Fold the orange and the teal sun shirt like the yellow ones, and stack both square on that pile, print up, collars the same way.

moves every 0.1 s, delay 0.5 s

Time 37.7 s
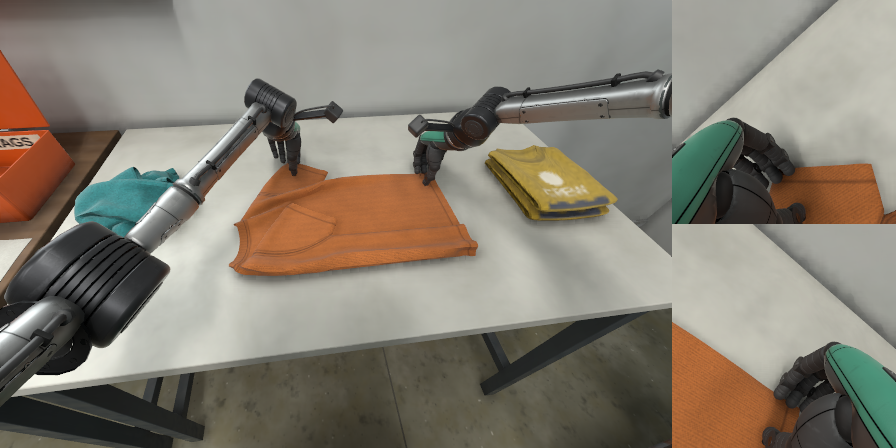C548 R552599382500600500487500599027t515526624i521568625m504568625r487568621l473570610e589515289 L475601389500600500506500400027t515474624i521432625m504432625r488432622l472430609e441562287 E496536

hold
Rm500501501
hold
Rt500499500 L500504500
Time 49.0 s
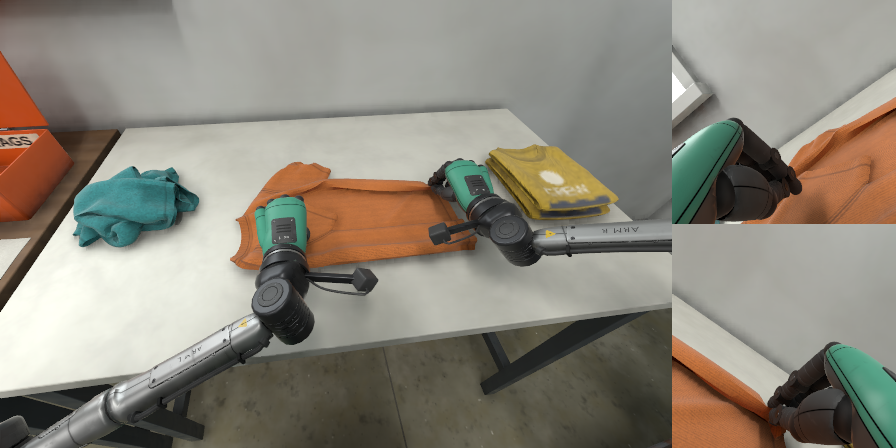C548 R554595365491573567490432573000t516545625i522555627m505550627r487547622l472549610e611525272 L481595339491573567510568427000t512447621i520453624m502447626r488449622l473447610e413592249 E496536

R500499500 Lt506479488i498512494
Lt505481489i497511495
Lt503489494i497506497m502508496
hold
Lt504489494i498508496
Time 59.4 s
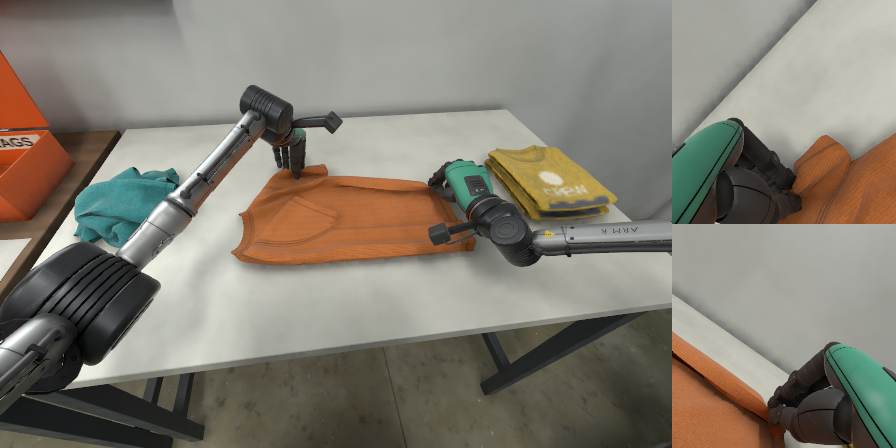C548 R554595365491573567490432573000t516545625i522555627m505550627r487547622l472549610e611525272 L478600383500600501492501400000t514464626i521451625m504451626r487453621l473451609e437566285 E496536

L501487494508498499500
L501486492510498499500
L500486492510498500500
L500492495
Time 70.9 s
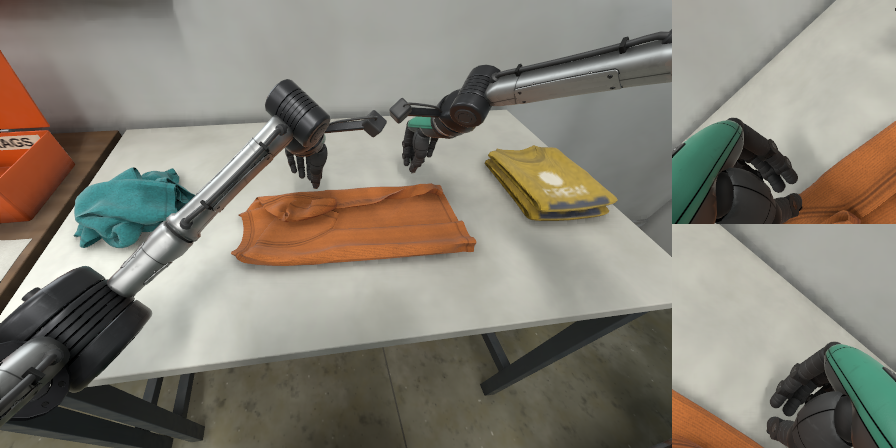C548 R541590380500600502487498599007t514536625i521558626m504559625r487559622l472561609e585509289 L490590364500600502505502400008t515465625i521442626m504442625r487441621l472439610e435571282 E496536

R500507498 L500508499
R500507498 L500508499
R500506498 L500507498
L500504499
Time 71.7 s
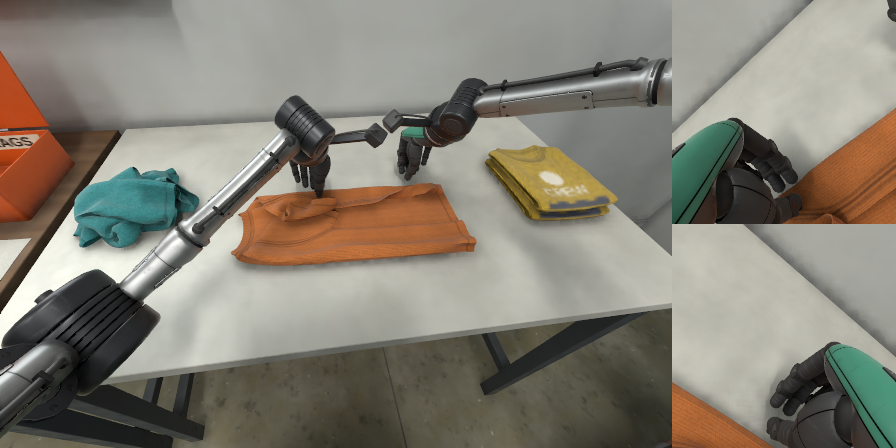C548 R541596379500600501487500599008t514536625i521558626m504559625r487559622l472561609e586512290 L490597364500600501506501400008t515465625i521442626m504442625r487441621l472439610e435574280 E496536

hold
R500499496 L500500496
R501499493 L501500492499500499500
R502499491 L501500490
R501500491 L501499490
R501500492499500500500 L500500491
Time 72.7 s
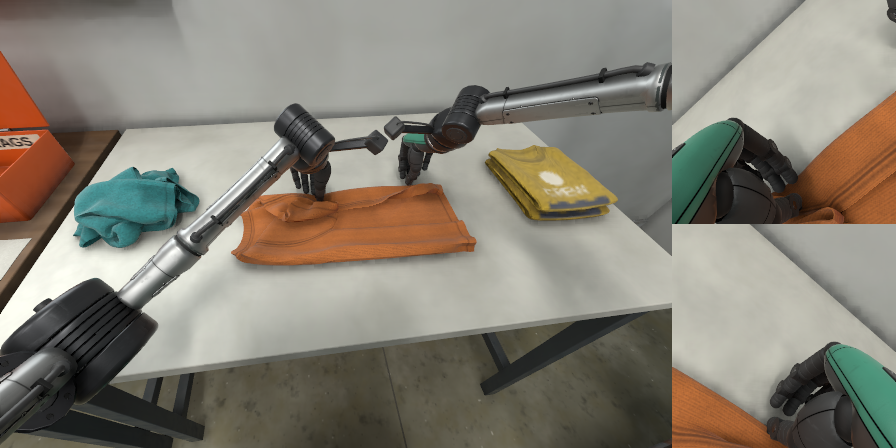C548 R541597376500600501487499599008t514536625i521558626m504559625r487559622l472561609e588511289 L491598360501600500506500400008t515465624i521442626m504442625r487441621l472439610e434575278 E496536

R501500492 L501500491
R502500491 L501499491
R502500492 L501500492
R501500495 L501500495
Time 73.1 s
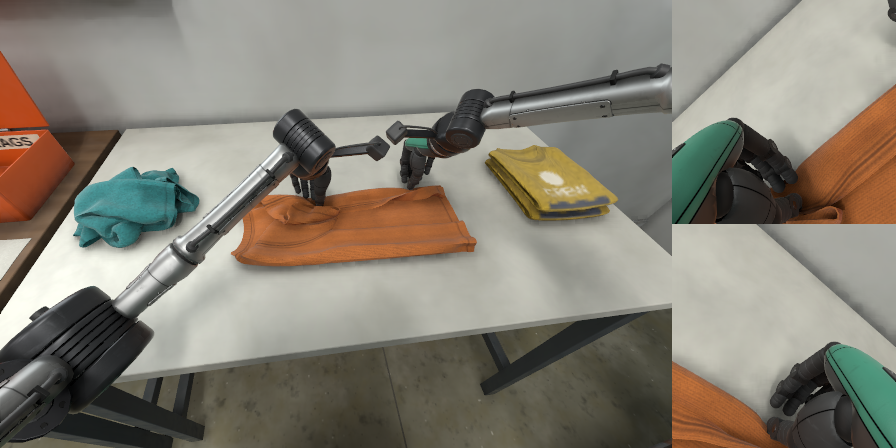C548 R542597372500600500487500599008t514536625i521558626m504559625r487559622l472561609e590510287 L491598357501600500506500400008t515465624i521442626m504442625r487441621l472439610e433577277 E496536

L500500498
hold
R499499500
hold
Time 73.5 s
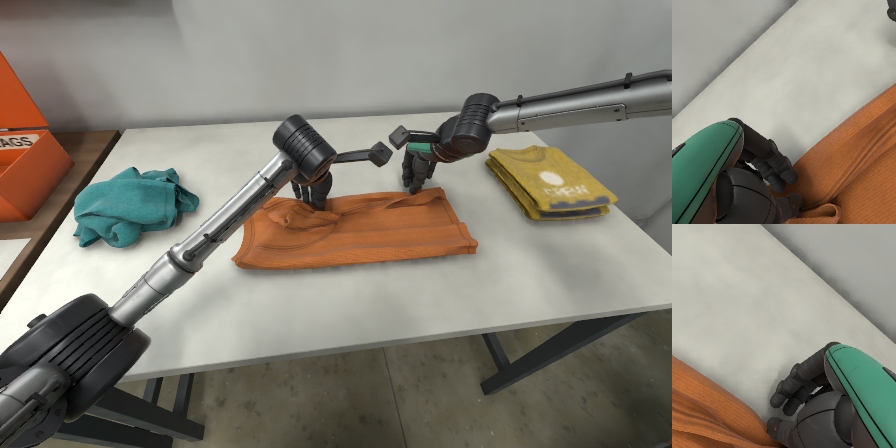C548 R542597369500600500487500599008t515536625i521558626m504559625r487559622l472561609e592509285 L492598353501600500506500400008t515465624i521442626m504442625r487441621l472439610e432578276 E496536

R500498501500498501500 L499499503500501500500
R500497503500497501500 L499498506500503500500
R500497503500496500500 L499498508500503500500
R500497503500496500500 L499499507500503501500
R500497502500497500500 L499496504500504500500
R500497500500497500500 L499494500500504500500
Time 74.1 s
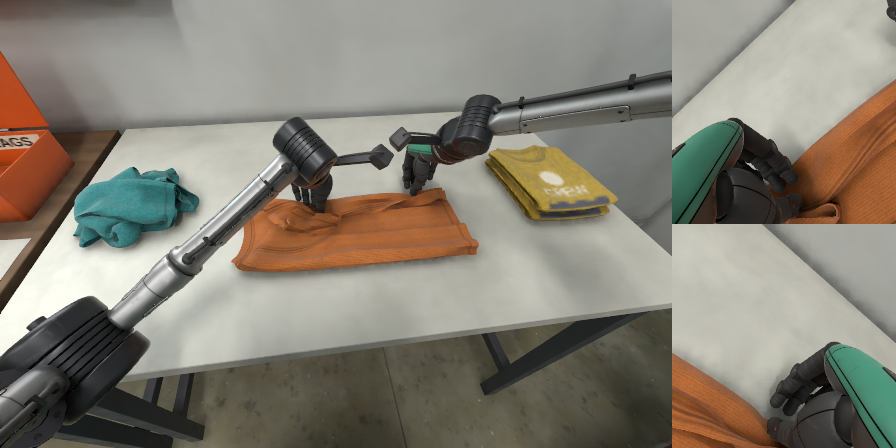C548 R542597368500600500487500599008t515536625i521558626m504559625r487559622l472561609e592509285 L492598353500600500506500400008t515465624i521442626m504442625r487441621l472439610e432578276 E496536

R500497499500496500500 L499494499500503500500
R501497499500497500500 L500494498500503500500
R501497497500498500500 L501496496
R500498494 L501498494500501500500
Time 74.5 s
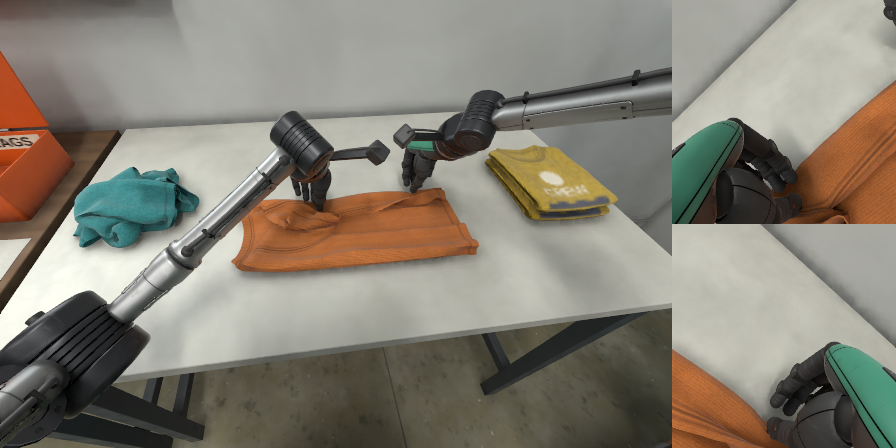C548 R542596370499600500481500598008t515536625i521558626m504559625r487559622l472561609e593509285 L491597356500600500501500400008t515465624i521442626m504442625r487441621l472439610e432577277 E496536

R500499493500499500500 L501499493500501500500
R501500493500499500500 L501499493500501500500
R501500493 L501499493500501500500
R501499493500499500500 L501499493
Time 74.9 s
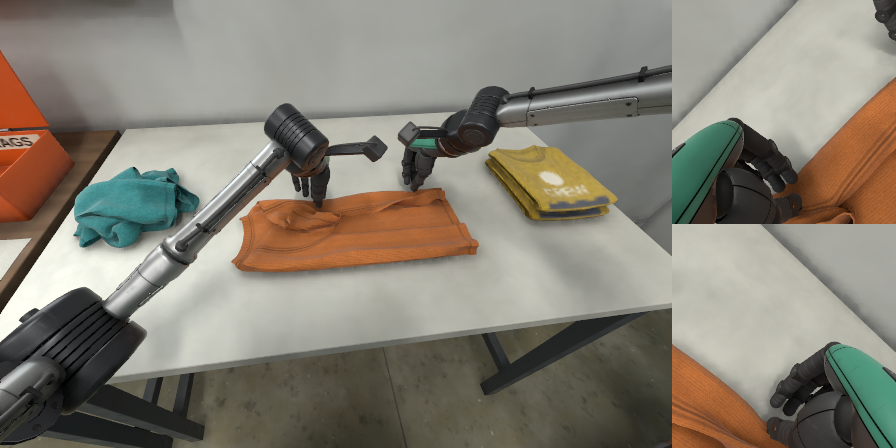C548 R542595369500600499477500597008t515536625i521558626m504559625r487559622l472561609e594509284 L491595355500600500496500400008t515465624i521442626m504442625r487441621l472439610e431577277 E496536

R501499493 L501499492500501500500
R501499493 L500499492e495499499
R501499494500499500500 L500499493
R500499494 L501498494499501500500
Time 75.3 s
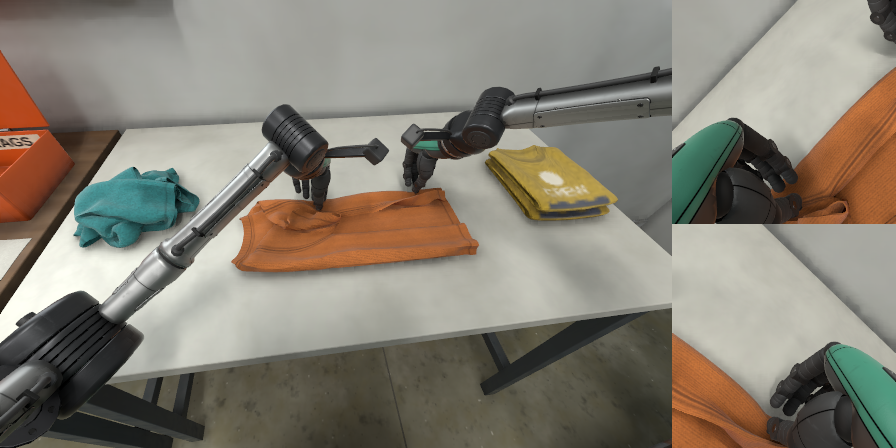C548 R543595366500600500475500597008t515536625i521558626m504559625r487559622l472561609e596509283 L492594352500600500495500400008t515465624i521442626m504442625r487441621l472439610e430578276 E496536

R501499493 L501499493
R501499493 L501499493500501500500
R500499496500499500500
R500500499
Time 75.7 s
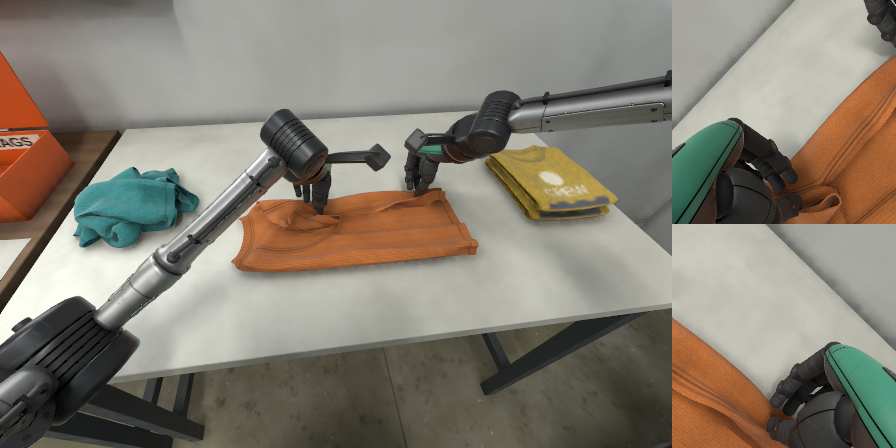C548 R543595364500600500474500597008t515536625i521558626m504559625r487559622l472561609e597508281 L492594349500600500494500400008t515465624i521442626m504442625r487441621l472439610e428578275 E496536

L500499500
hold
hold
hold
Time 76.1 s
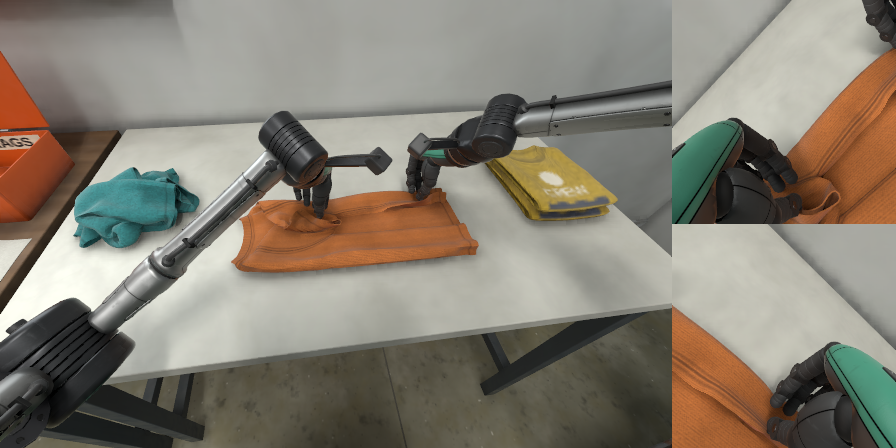C548 R543594361500600500474500596008t515536625i521558626m504559625r487559622l472561609e599508280 L492594346500600499492499400008t515465624i521442626m504442625r487441621l472439610e428579274 E496536

hold
R502500498 L499500497
R504500496501501500500 L499500494501501500500
R504500495 L499500493502501500500
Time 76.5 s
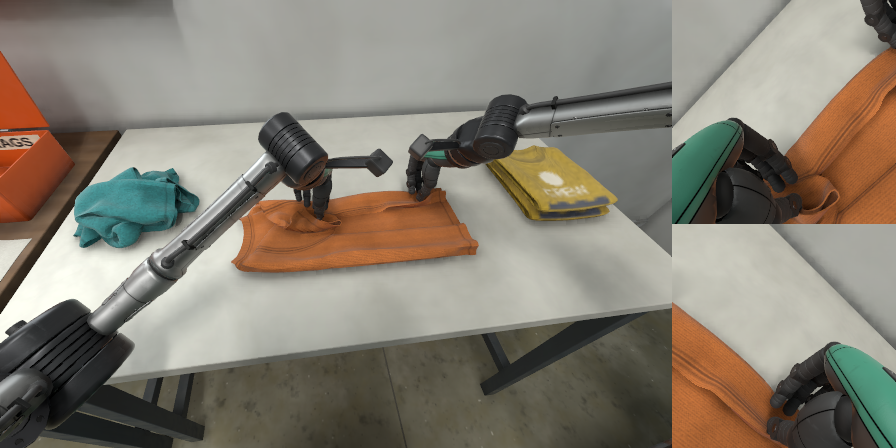C548 R543594361500600500473500596008t515536625i521558626m504559625r487559622l472561609e599508280 L492594346500600499492499400008t515465624i521442626m504442625r487441621l472439610e428579275 E496536

R504500495501500501500 L499500493502501500500
R505500496501500501500 L499501493501502499500
R505500496502500500500 L499501493
R504500496 L499500493501501500500
R504501495501500500500 L499500493502501500500
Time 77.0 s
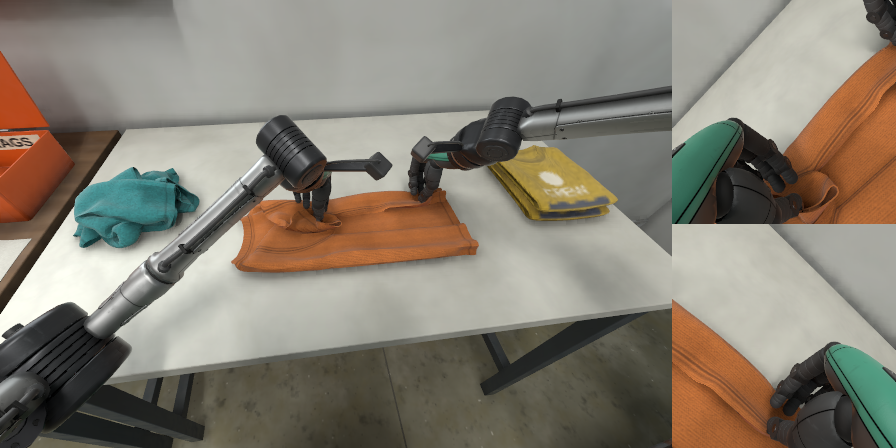C548 R544595360500600501474499596008t515536625i521558626m504559625r487559622l472561609e600508278 L492594345500600501491501400008t515465624i521442626m504442625r487441621l472439610e427579273 E496536

R505501495501500501500 L499501492502501500500
R506501495502500501500 L498501492502501500500
R506501495503500500500 L498501492502501500500
R505501494502500500500 L499501492502501499500
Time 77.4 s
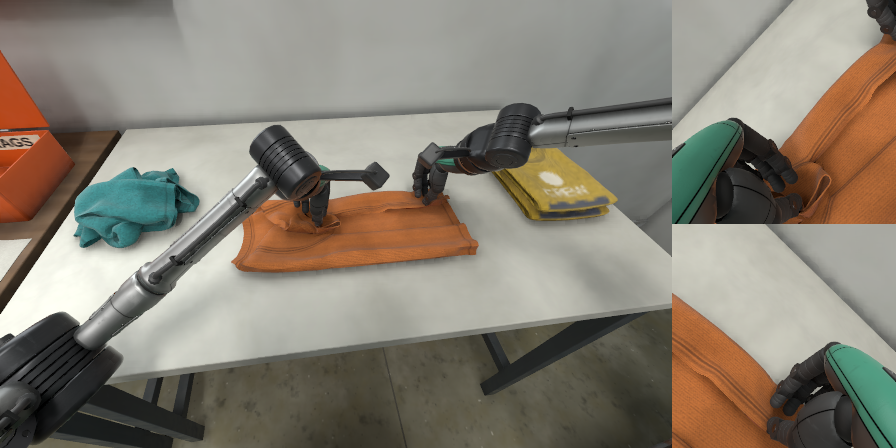C548 R546595358499600503474497596008t515536625i521558626m504559625r487559622l472561609e603509276 L491594342500600503489503401008t515465624i521442626m504442625r487441621l472439610e424581271 E496536

R505501494502500501500 L498501492502501499500
R505501495502500501500 L498501492502502500500
R506501495502500501500 L498502492502502500500
R506501495502500500500 L499501492502501500500
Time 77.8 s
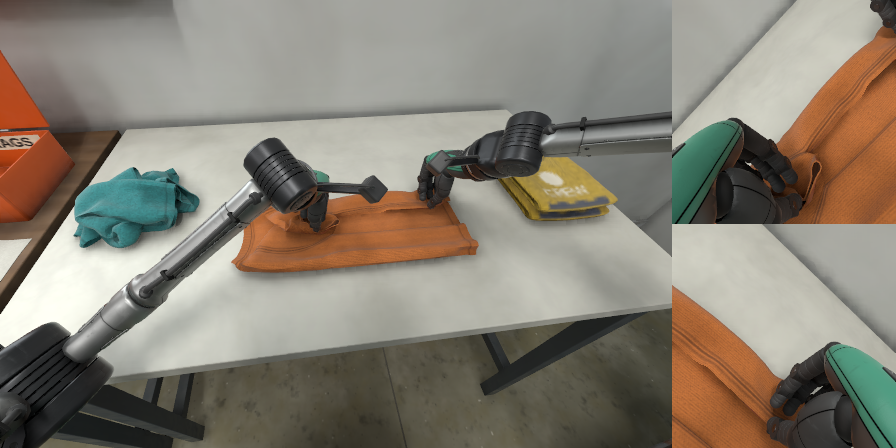C548 R549596356498600506474494596008t515536625i521558626m504559625r487559622l472561609e606510273 L491595339501600506488506401008t515465624i521442626m504442625r487441621l472439610e422582269 E496536

L499500495
hold
hold
hold
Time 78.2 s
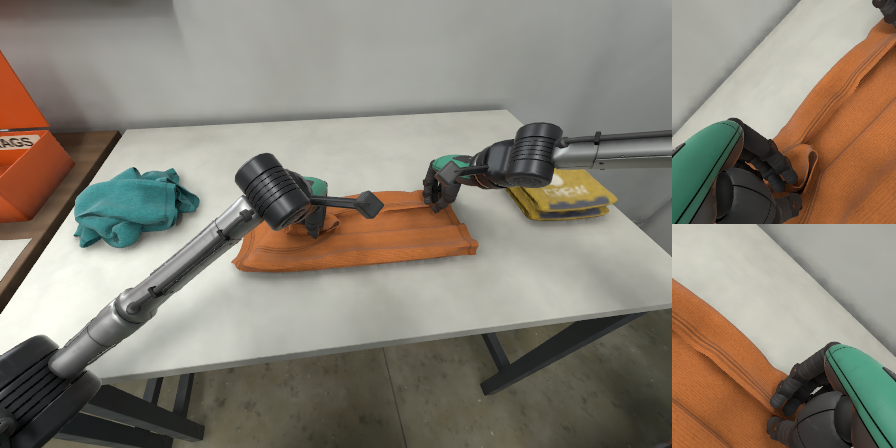C548 R551596354497600509474491596008t515536625i521558626m504559625r487559622l472561609e610512270 L490595335501600509485509401008t515465624i521442626m504442625r487441621l472439610e419584266 E496536

hold
hold
R501498499 L498500498
R501498498 L495500497501501500500
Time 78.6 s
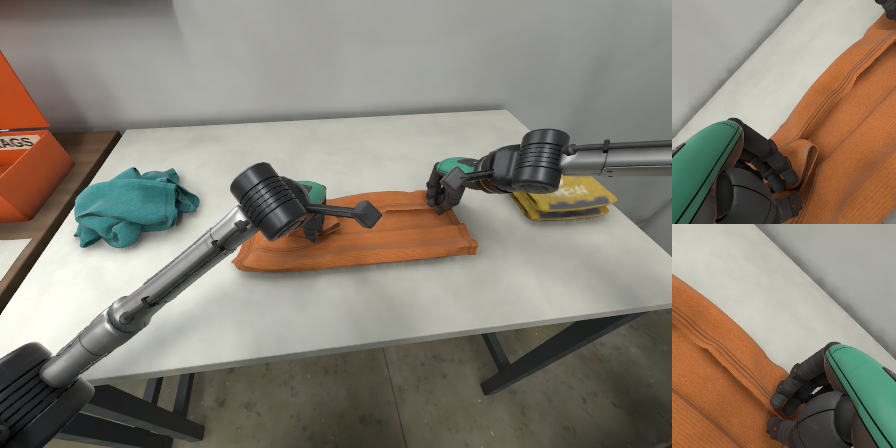C548 R552596353497599510474490596008t515536625i521558626m504559625r487559622l472561609e611513269 L490595334501599510485510402008t515465624i521442626m504442625r487441621l472439610e418584265 E496536

R501498498 L493499496
R501497499 L492499496500501500500
R501497499 L493500496
R501497498 L494500496500501500500
R501497498501500501500 L494500496500501500500
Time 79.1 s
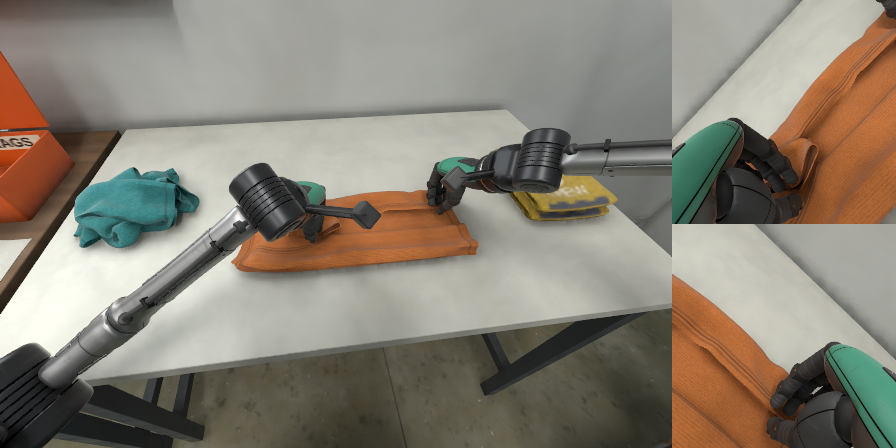C548 R552596353498599510474490596008t515536625i521558626m504559625r487559622l472561609e611513268 L489596333502599511485511402008t515465624i521442626m504442625r487441621l472439610e417584264 E496536

R501497499 L493499496500501500500
R501498499500500500500 L493499496500501500500
R501497499 L493499496500501500500
R500494499500498500500 L491496496500503500500
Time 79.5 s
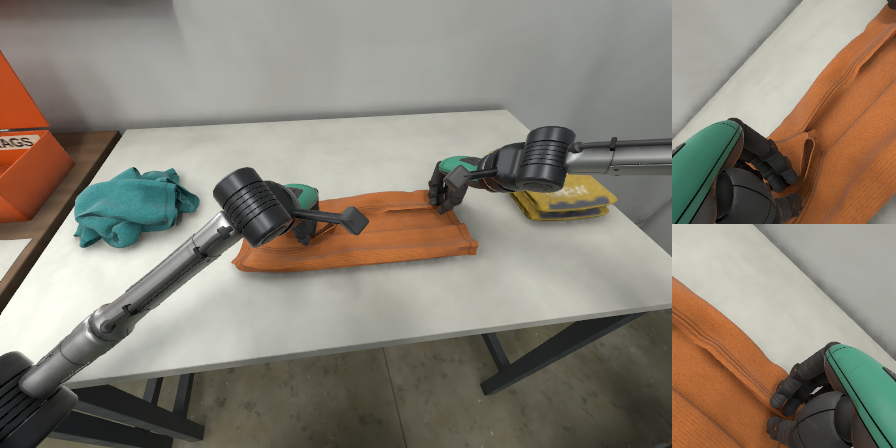C548 R552595352497600510474490596008t515536625i521558626m504559625r487559622l472561609e612512267 L486595332502599511483511402008t515465624i521442626m504442625r487441621l472439610e414584262 E496536

R500490500500496500500 L488493496500505500500
R500489500500495500500 L487492496500506500500
R500489501500495500500 L487491496500507500500
R500490501500495500500 L487491496500507500500
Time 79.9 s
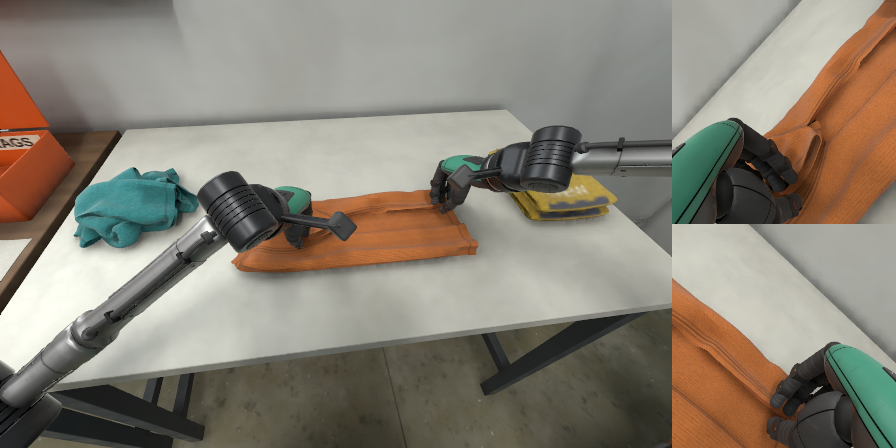C548 R553594352497599510474489596008t515536625i521558626m504559625r487559622l472561609e612512266 L483595330502599511482511402008t515465624i521442626m504442625r487441621l472439610e411584260 E496536

R500489501500495500500 L487491497500506500500
R496490502500493500500 L484491498499508500500
R492490503500491500500 L481491498499511500500
R490490503500490500500 L479491498500513500500e477485490
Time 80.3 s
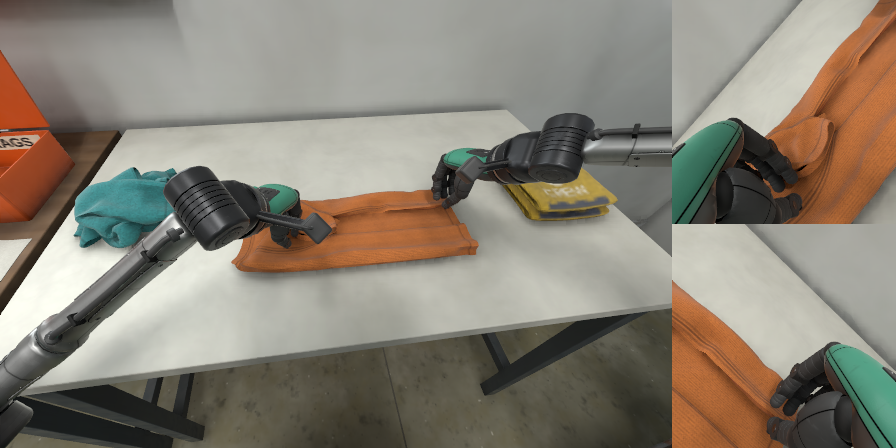C548 R553590352496599510468489594008t515536625i521558626m504559625r487559622l472561609e613510265 L478592329503599511473511404008t515465624i521442626m504442625r487441621l472439610e405582257 E496536

R490489503500490500500 L479491498500513500500e478484490
R491490503500490500500 L480490499500513500500
R491490503500489500500 L480490499500513500500
R491491503500489500500 L480491499499512500500
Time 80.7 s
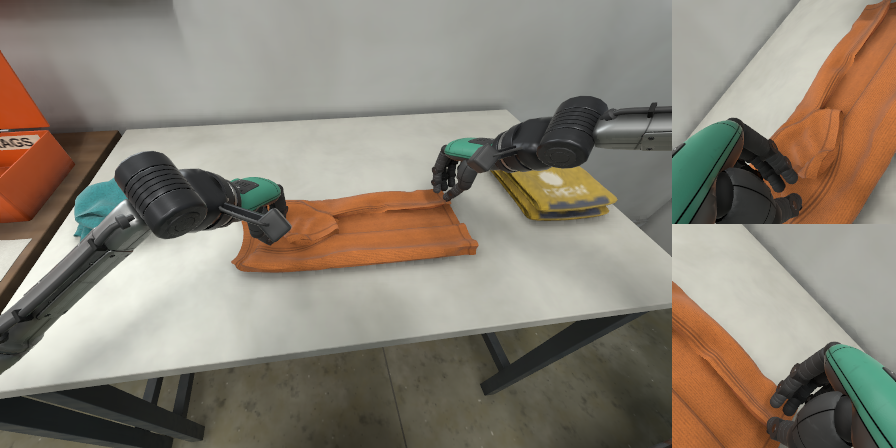C548 R551586353495599510458489590008t515536625i521558626m504559625r487559622l472561609e611508265 L471588328504599510461511408008t515465624i521442626m504442625r487441621l472439610e398578254 E496536

R491490503501490500500 L479491499499512500500
R491490503500490501500 L479490499500513499500
R491490503500490501500 L479490498500513499500
R490490503500489500500 L480490499500513500500
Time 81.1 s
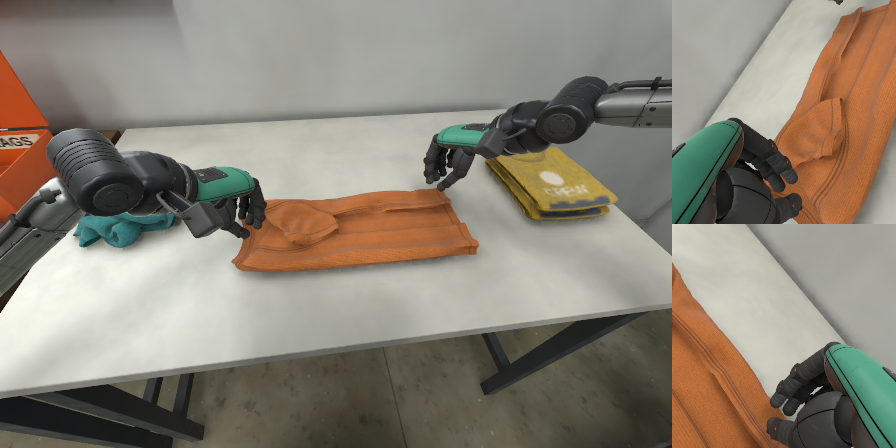C548 R547581354494599509444490582008t515536625i521558626m504559625r487559622l472561609e611508266 L462584327505599510444511418008t515465624i521442626m504442625r487441621l472439610e389572250 E496536

R491491503500490500500 L482490499500512500500
R495494502500494500500 L488494499500507500500
hold
hold
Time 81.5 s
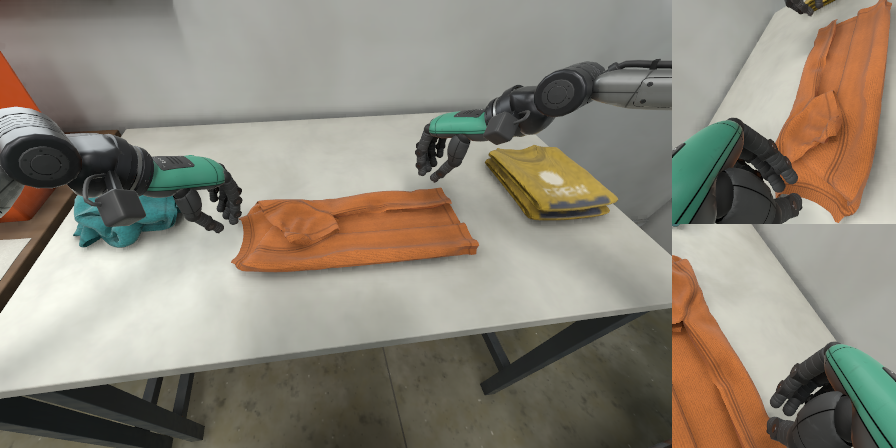C548 R543577356492599508432489573008t515536625i521558626m504559625r487559622l472561609e610510269 L453580326508599508429511430008t515465624i521442626m504442625r487441621l472439610e384567246 E496536

R500500499 L501499500
hold
R502499500
R507498501500501500500
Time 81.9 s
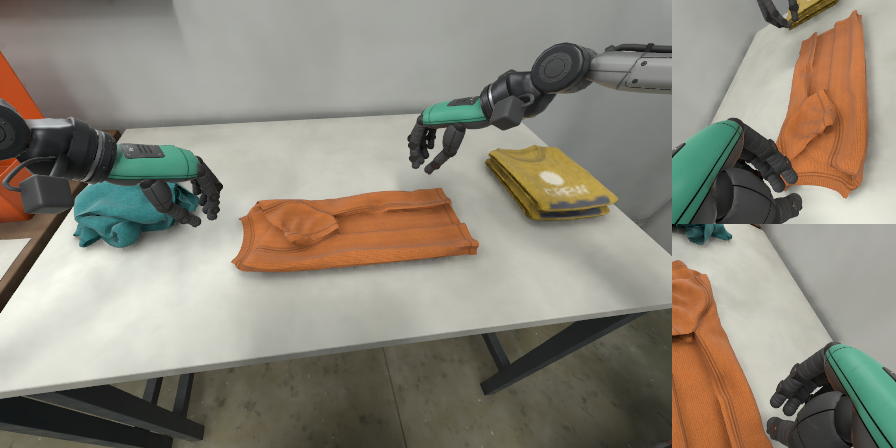C548 R540574357492599507425489566008t515536625i521558626m504559625r487559622l472561609e609511271 L448577326508599507422511438008t515465624i521442626m504442625r487441621l472439610e382565245 E496536

R514496502500503500500
R521495502500504499500e505497492
R527493501499505499500e507495488
R533491501499507499500e509495484
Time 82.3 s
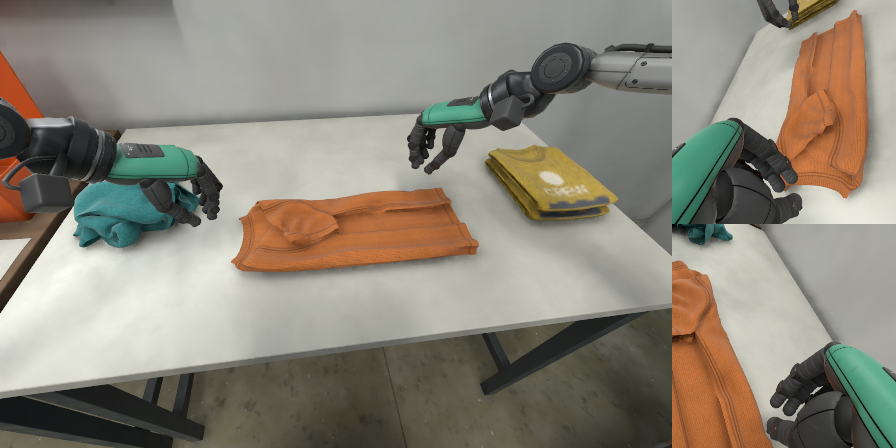C548 R541574356492599507426489566008t515536625i521558626m504559625r487559622l472561609e609512270 L448577326508599507422511438008t515465624i521442626m504442625r487441621l472439610e382565245 E496536

R539490500499508500500e511499482
R544490498498509500500e512501480
R547490495498510501500e512500478 L500499500
R547491492497510502500e513503475
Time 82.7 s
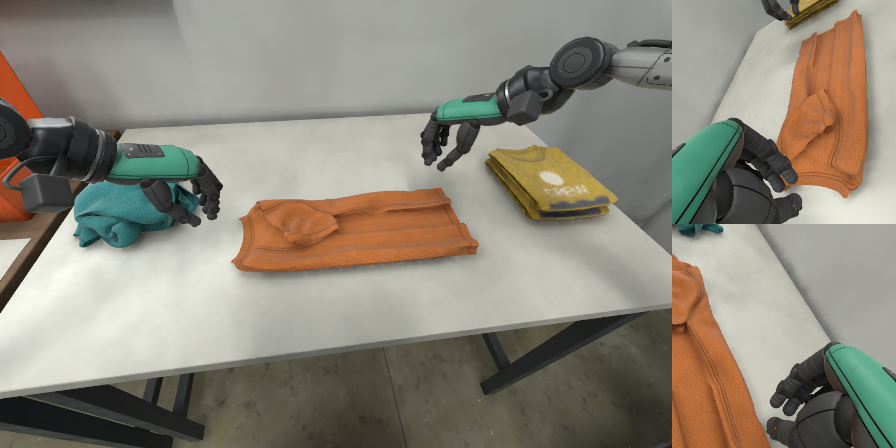C548 R549572357493600507429490570008t515536625i521558626m504559625r487559622l472561609e611511267 L448577326508599507422511438008t515465624i521442626m504442625r487441621l472439610e382565245 E496536

R547492489497509504500e513508476
R545495487496509505500e513512474
R541499484495509507500e512516475
R535502482495508509500e510518478
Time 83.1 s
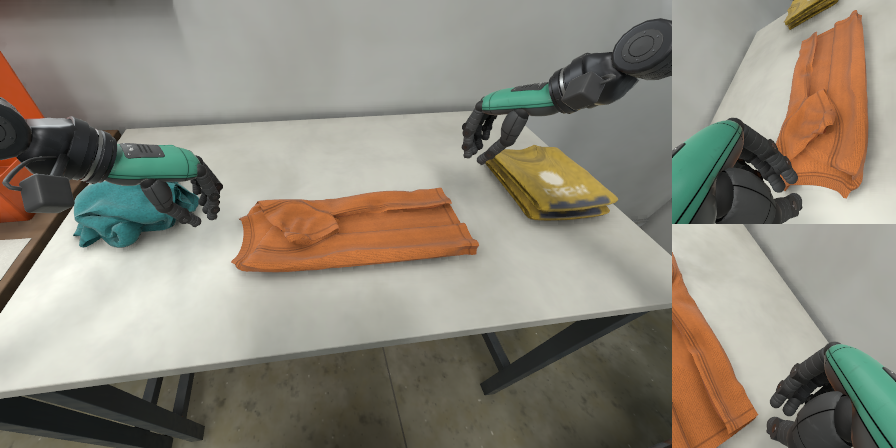C548 R568568356493600506440491579008t515536625i521558626m504559625r487559622l472561609e617511258 L448577326508599507422511438008t515465624i521442626m504442625r487441621l472439610e382565245 E496536

R528505482495506511500e509523479
R519509482494504513500e506528484
R509512483494501514500e505529489
R498513486495499515500e502530493
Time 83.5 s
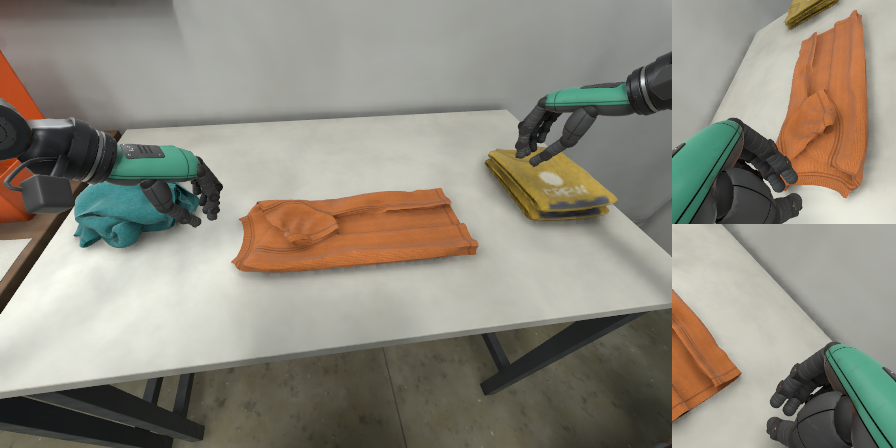C548 R587566350485599502452491587008t514536625i521558626m504559625r487559622l472561609e622516247 L448577326508599507422511438008t515465624i521442626m504442625r487441621l472439610e382565245 E496536

R489513489495496515500e500533499 Le500501500
R481513493496493514500e497534506
R473511497498490514500e493537513
R472513501500487510500e490536518
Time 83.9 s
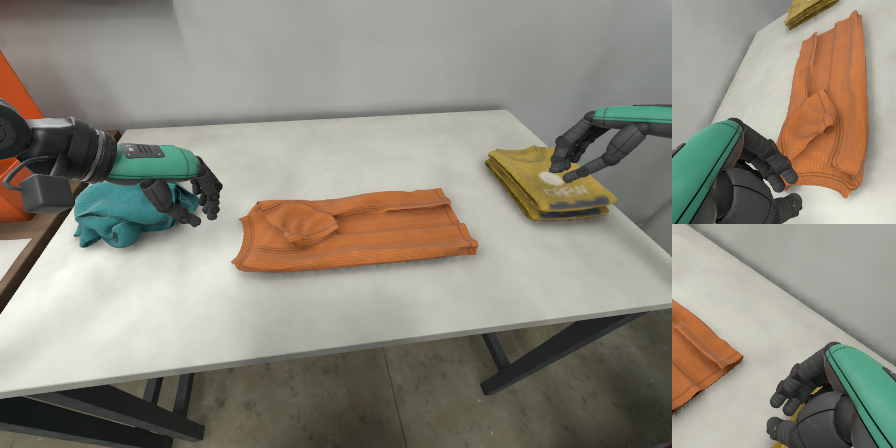C548 R594570342466594496460489591008t515536625i521558626m504559625r487559622l472561609e625529239 L448577326508599507422511438008t515465624i521442626m504442625r487441621l472439610e382565245 E496536

R474511507504486505500e487531524
R475512513507484500500e483528529
R477511518509483496500e480522533
R477511520511482493500
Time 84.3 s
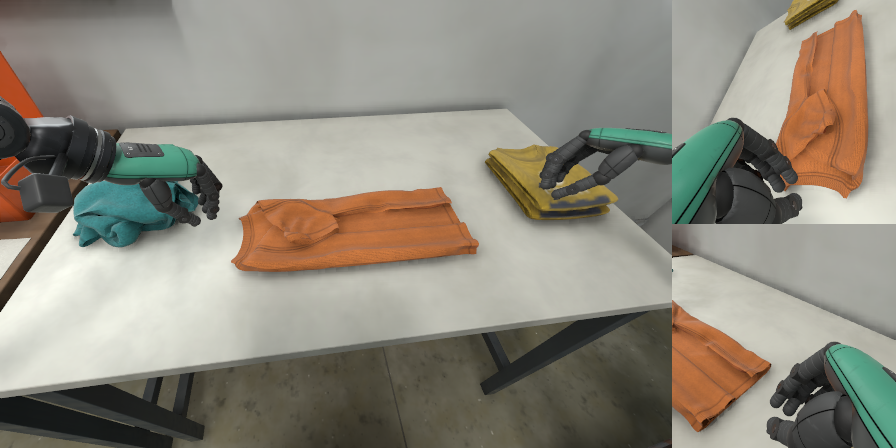C548 R586575338447584488454484587008t514536625i521558626m504559625r487559622l472561609e624543241 L448577326508599507422511438008t515465624i521442626m504442625r487441621l472439610e382565245 E496536

R477510522512482490500
R477506523512482489500
R476502522511482488500
R476498521511483488500
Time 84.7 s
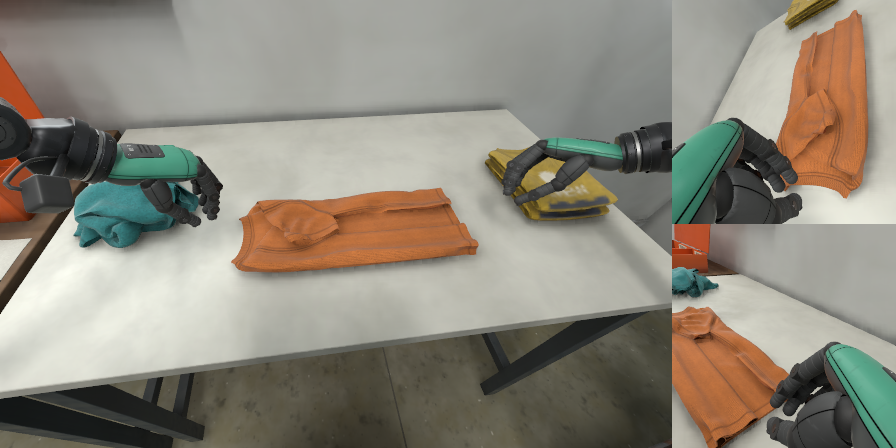C548 R575581344450585482435476572008t515536625i521558626m504559625r487559622l472561609e617555254 L448577326508599507422511438008t515465624i521442626m504442625r487441621l472439610e382565245 E496536

R478495519510484489500
R480492516509485489500
R482490514508486489500
R484490512507488490500
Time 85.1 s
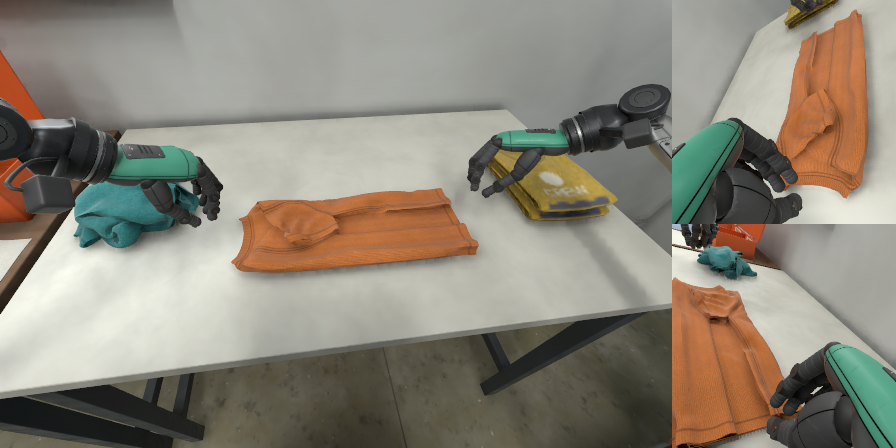C548 R566584353468594486414478547008t515536625i521558626m504559625r487559622l472561609e606558270 L448577326508599507422511438008t515465624i521442626m504442625r487441621l472439610e382565245 E496536

R487490510506490492500
R490491507505492493500
R492493505503494495500
R495495504502496497500
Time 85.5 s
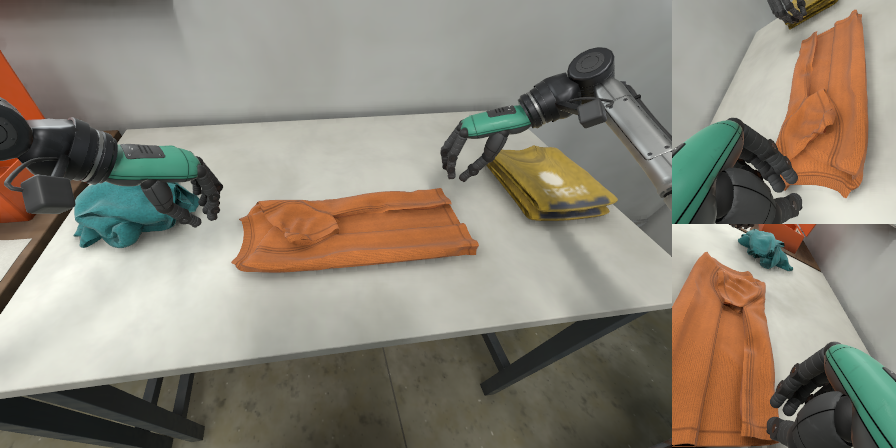C548 R557581361487599493403489523008t515536625i521558626m504559625r487559622l472561609e596554282 L448577326508599507422511438008t515465624i521442626m504442625r487441621l472439610e383565245 E496536

R498497502501498498500
hold
hold
R500501500500499500500t500496500i500503500m500503500r500503500l500503500 L516499500500502500500t500504500i500496500m500495500r500496500l500496500
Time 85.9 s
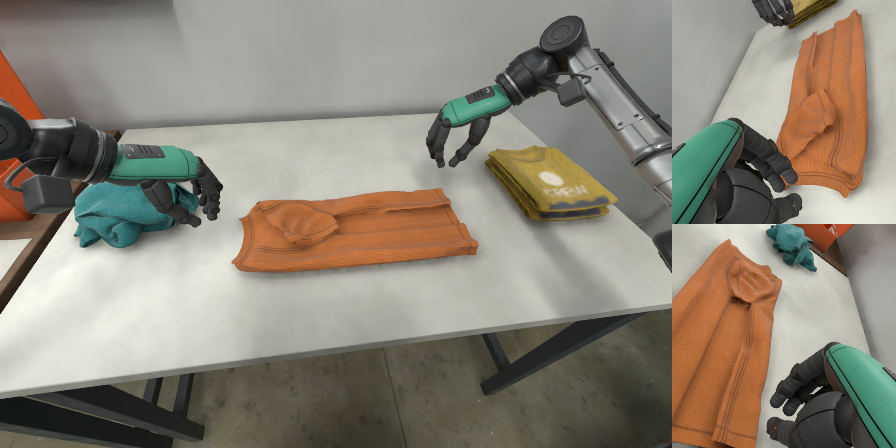C548 R553578365498600499401498510008t515536625i521558626m504559625r487559622l472561609e591550287 L448577326508599507422511438008t515465624i521442626m504442625r487441621l472439610e383565245 E496536

R500502500t500490500i500509500m500509500r500509500l500508500 L532499501500504500500t500510500i500490500m500490500r500490500l500490500
R501502500500499500500t501486500i500513500m500513500l499512500 L539500502499505501500t500513500i500487500m500487500l500490500
R501502500501498500500r500510500l500510500 L539500502499505501500r500490500l500491500
R500502500r500507500 L539499501500505500500l500494500
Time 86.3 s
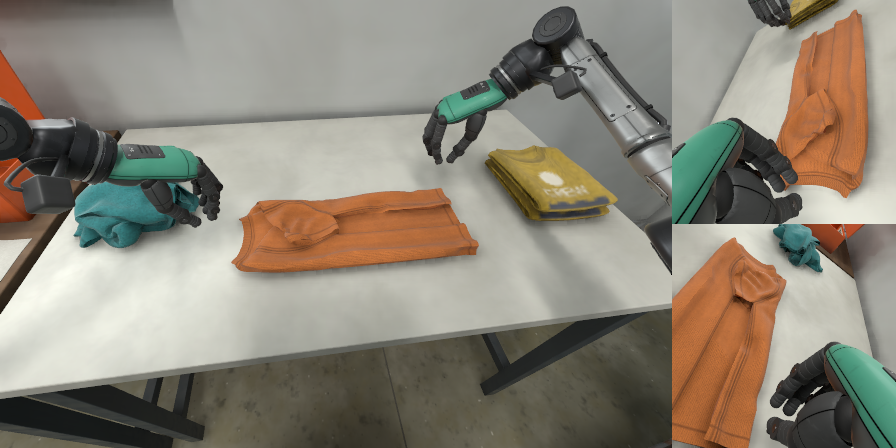C548 R553577366500600500400500508008t515536625i521558626m504559625r487559622l472561609e590549288 L448577326508599507422511438008t515465624i521442626m504442625r487441621l472439610e383565245 E496536

R500502499500499500500 L538499501500505500500r500497500
R500502499500499500500 L538499501500505500500
R500502500500498500500 L539500502500505500500
R500502500 L539500502500505500500
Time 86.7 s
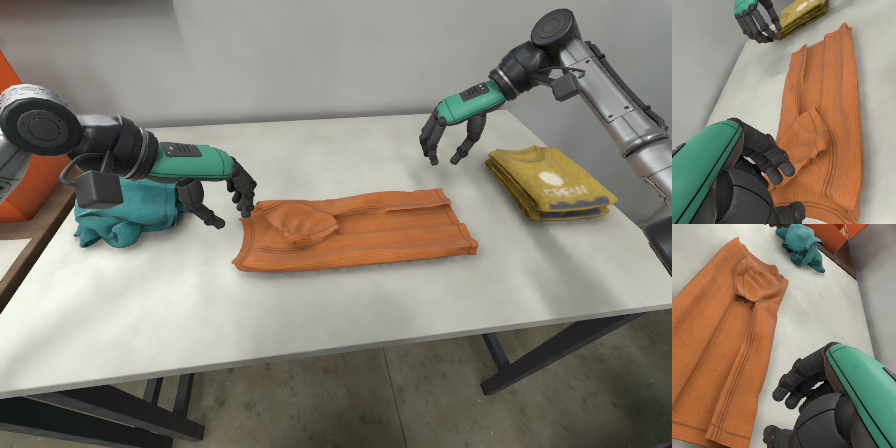C548 R553578366500600500400500506032t515523625i521570626m504570625r487568622l472572609e589549288 L463577327508600505418510444032t515477625i521430625m504430625r487431621l472429610e390568255 E496536

R500502500500499501500 L538499501500505500500
R500503499500499501500 L538499501501504500500
R500502499500498500500 L538499501501504500500
R501502500 L538499501500505500500
